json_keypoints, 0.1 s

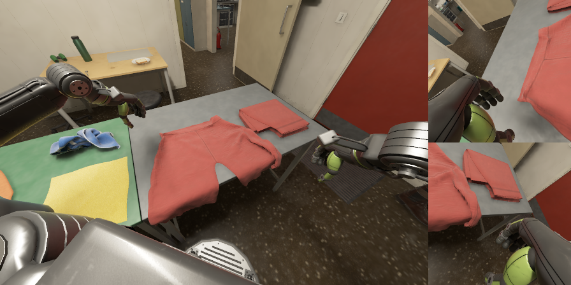R 401 -196 966, -8 0 -100, 100 1 -8, 51, tips 15 14 124, 21 80 125, 4 80 125, -13 80 122, -27 82 109. L 418 451 973, 0 0 -100, -100 0 0, 50, tips 15 -14 124, 21 -79 125, 4 -80 125, -12 -79 122, -28 -82 109. Base. Head 18 48. Camera 94 30 1327, 64 20 -74, 31 -95 0
{"right": {"points": [410.0, -195.9, 1085.2, 365.4, -196.3, 968.3, 435.9, -195.8, 962.8], "thumb": [15.2, 13.8, 124.2], "index": [21.0, 79.7, 125.1], "middle": [3.9, 79.6, 125.3], "ring": [-12.7, 79.9, 122.0], "little": [-27.4, 81.6, 109.1]}, "left": {"points": [418.0, 451.6, 1093.3, 382.8, 450.8, 973.3, 453.1, 451.2, 973.2], "thumb": [15.0, -14.3, 124.1], "index": [21.0, -79.3, 125.2], "middle": [4.0, -79.8, 125.3], "ring": [-12.1, -79.4, 121.8], "little": [-27.8, -81.7, 109.2]}, "base": [0.0, 0.0, 0.000], "head": [0.314, 0.836]}

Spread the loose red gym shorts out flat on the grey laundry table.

{"right": {"points": [410.7, -197.5, 1084.6, 365.8, -197.6, 967.7, 436.4, -197.1, 962.1], "thumb": [15.1, 13.7, 124.1], "index": [21.1, 80.3, 124.9], "middle": [3.9, 79.5, 125.1], "ring": [-12.7, 80.1, 122.0], "little": [-27.3, 81.8, 109.1]}, "left": {"points": [418.5, 449.9, 1093.7, 383.5, 449.5, 973.7, 453.5, 449.9, 973.7], "thumb": [14.8, -13.7, 124.1], "index": [21.1, -79.8, 125.2], "middle": [3.8, -80.4, 125.1], "little": [-27.5, -82.0, 108.7]}, "base": [-5.0, 20.2, -0.045]}
